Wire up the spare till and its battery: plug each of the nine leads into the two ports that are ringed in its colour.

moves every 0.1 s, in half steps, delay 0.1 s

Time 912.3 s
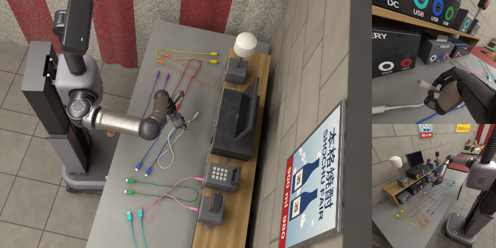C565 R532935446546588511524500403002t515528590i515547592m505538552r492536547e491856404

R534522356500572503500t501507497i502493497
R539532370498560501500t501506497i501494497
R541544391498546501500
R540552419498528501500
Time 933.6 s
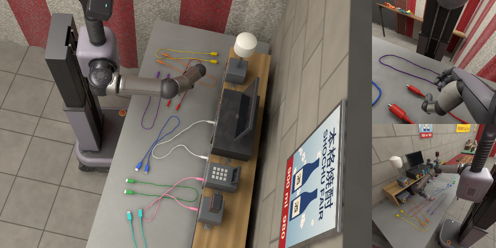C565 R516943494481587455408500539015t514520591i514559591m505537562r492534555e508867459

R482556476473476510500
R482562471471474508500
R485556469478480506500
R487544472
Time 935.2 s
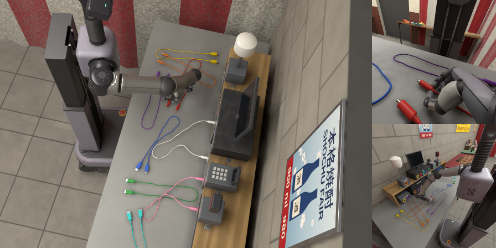C565 R512955488484578439403499524003t514526591i515547593m506537562r491533555e506877467

Rt501509496i502491495m500500497r500501498
Rt501511495i502489494r500500497
Rm500500497
Rt502511495m500500497r500500498
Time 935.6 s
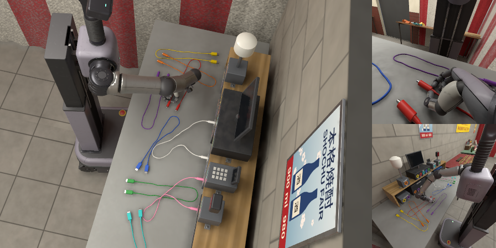C565 R512955488484578439403499524003t514526591i516546592m506537560r491534553e506877467

Rr501500498
Rm500500497r501500498
Ri500489494r501500498
hold
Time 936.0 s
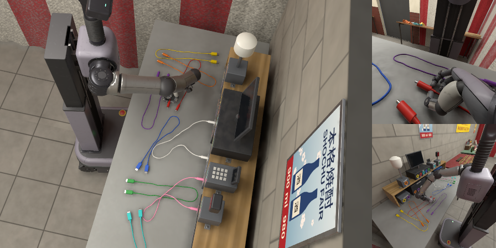C565 R512955488484578439403499524003t514527591i518546592m506537557r491534552e506877467

Rm500500498r500500498
hold
hold
Rm500501498r500501498
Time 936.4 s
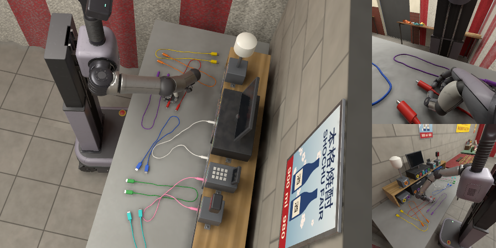C565 R512955488485577439403499524002t514527591i515546592m506537554r491534550e506877467

Rt501509496i502492495m500501499r500500498
Rt500503499i500497499m500500501r500500499
Rt500499500i500501500m500499501r500499501
Rt500498500i499502500
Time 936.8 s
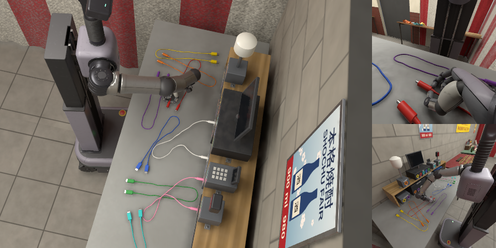C565 R512955488485577439403500524003t514526591i516546592m506538553r491534549e506877467

Rt500496500i499504500
Rt500495501i500504500
Rt500492500i499510499m500500504r501500502
Rm500500505
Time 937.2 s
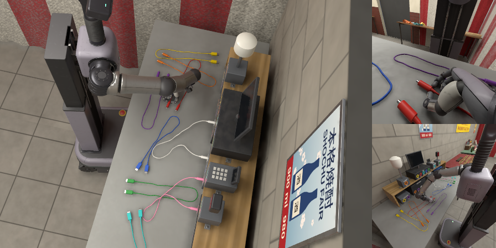C565 R512955487485577439403500524007t514523591i515549592m506537554r491533550e506877467

Rm500499506r501502505
Rt500500499m500500505r500502506
Rt500504500
R496504491r500502506
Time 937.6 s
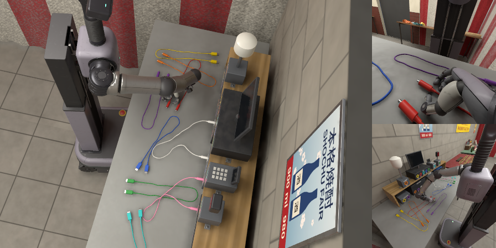C565 R512954487484578439403500524017t514518591i514558592m506536561r492533553e506877467

R491504484t500503500r500501505
R491504484r500502505
R493508488t500503500i500496500m500500501r500501502
Rt500504500i500495500r500500499
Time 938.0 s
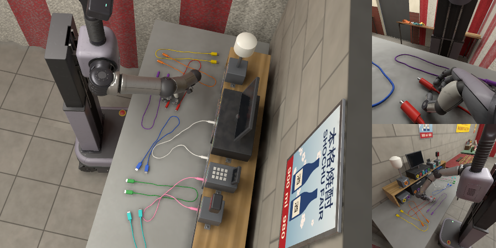C565 R512954486484578439403499524013t514521591i514558592m506536562r492534557e506876465

hold
Rt500503500i500495500
Ri500495500
R500508493t500502500i500495500
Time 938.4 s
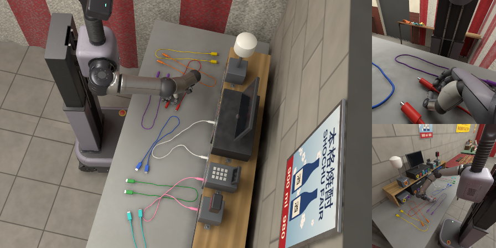C565 R512954486484578439403499524007t514525591i515553592m506536562r492534556e506876465

Rt500502500i501495500
Rt500503500i501495500
Ri500497500
Rt500501499i500498499
